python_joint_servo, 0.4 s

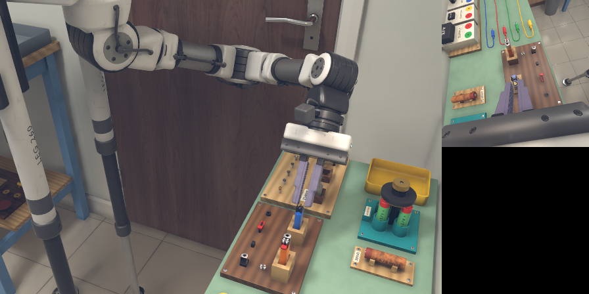R joints -51 66 77 116 81 81 40, 650 -175 89, -13 -63 -77, -98 20 0, 10. Torso joints 614. Camera 633 -784 606, -17 81 -57, 98 20 0
arm.servo_j([-0.893, 1.156, 1.338, 2.029, 1.411, 1.411, 0.690])
arm.gripper.move(0.010)
torso.move(0.614)

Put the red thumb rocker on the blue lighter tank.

arm.servo_j([-0.922, 1.198, 1.317, 2.132, 1.456, 1.370, 0.453])
arm.gripper.move(0.038)
